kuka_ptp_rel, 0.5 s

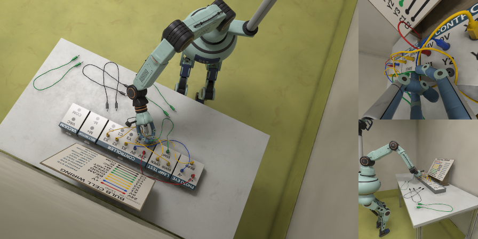R joints 40 51 92 100 56 38, 591 -275 91, 81 33 -48, -45 -17 -88, 14, tips 0 27 99, 6 -2 144, -11 -3 146. Torso joints 269. Base. Camera 933 -253 1531, -31 8 -95, -9 99 11

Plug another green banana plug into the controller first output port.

PTP_REL {A1 0.25, A2 1.16, A3 -0.32, A4 0.24, A5 0.48, A6 -0.59}
GRIP(0.4)
SET_thumb({thumb_x 0.0, thumb_y 0.2, thumb_z -0.1})
SET_index({index_x 10.2, index_y 7.1, index_z 7.2})
